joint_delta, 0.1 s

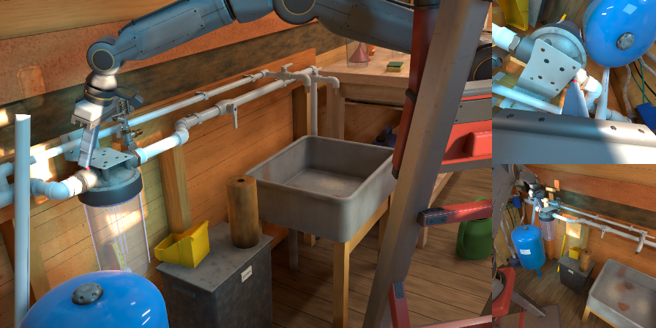R joints -79 60 48 -5 48 12, 224 885 968, 14 38 -92, -94 35 0, 0. Torso joints 661. Camera -871 644 1372, 91 -13 -39, -16 -98 -6

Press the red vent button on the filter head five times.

R500499498500503500501
